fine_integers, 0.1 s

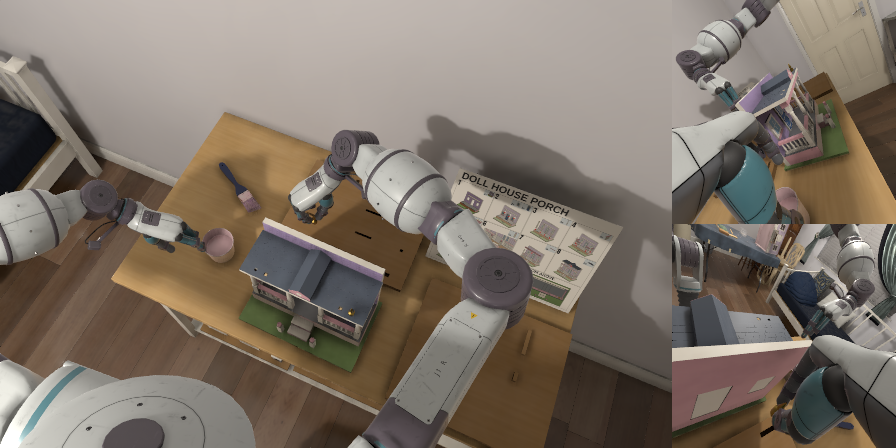R 653 54 235, 0 0 -100, -58 81 0, 0, tips 21 43 153, 25 68 155, 8 55 82. L 490 348 174, 6 -25 -97, -22 94 -26, 46, tips 21 -12 153, 21 -103 154, 9 -54 93. Base. Camera 79 -208 1441, 42 15 -89, 32 -95 0
65255,5377,23542,9596,-29885,68,0,2145,4253,15309,2466,6845,15502,849,5480,8163,48963,34836,17355,-3596,30630,-4003,4592,2111,-1226,15298,2127,-10323,15445,874,-5392,9309,0,0,0

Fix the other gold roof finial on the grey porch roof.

63722,6307,28613,8614,-30187,77,55,2240,4800,15137,2558,6311,15301,846,5434,8225,48957,34824,17409,-3595,30620,-3993,4610,2114,-1223,15299,2128,-10359,15445,877,-5395,9235,-3,11,1
